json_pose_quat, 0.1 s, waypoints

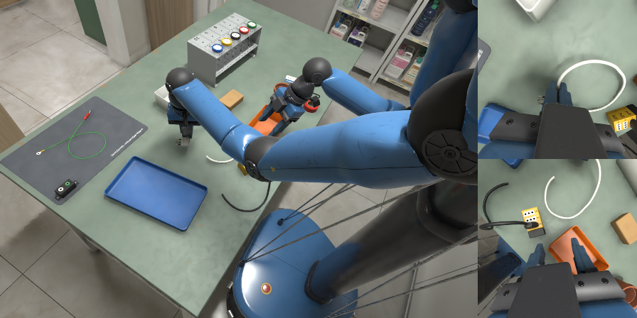R 345 -113 918, 30 25 -92, 82 -57 12, 54. L 568 5 849, -1 -9 -100, -88 -47 5, 8. Base. Camera 219 504 1584, 18 -55 -81, -87 -47 13
{"right": {"position": [0.345, -0.113, 0.918], "rotation": [0.038, -0.862, -0.465, -0.197], "gripper": 0.054}, "left": {"position": [0.568, 0.005, 0.849], "rotation": [0.041, 0.857, -0.514, 0.018], "gripper": 0.008}, "base": [0.000, 0.000, 0.000]}

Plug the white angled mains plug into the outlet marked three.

{"right": {"position": [0.319, -0.107, 0.913], "rotation": [0.059, -0.861, -0.473, -0.179]}, "left": {"position": [0.561, 0.027, 0.898], "rotation": [0.233, 0.879, -0.409, 0.080], "gripper": 0.000}, "base": [0.000, 0.000, 0.001]}
